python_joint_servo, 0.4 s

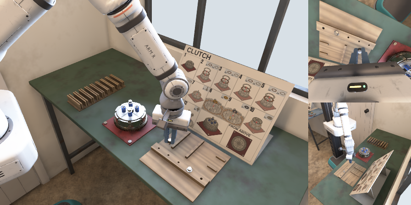R joints 26 46 103 0 31 -64, 544 -234 89, 0 0 -100, -62 79 0, 11. Torso joints 591. Camera 188 -643 672, 45 64 -62, 82 -57 1
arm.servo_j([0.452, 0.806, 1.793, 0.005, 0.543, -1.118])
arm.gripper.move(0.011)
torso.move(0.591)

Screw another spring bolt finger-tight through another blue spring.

arm.servo_j([0.282, 0.670, 1.922, 0.018, 0.554, -1.808])
arm.gripper.move(0.000)
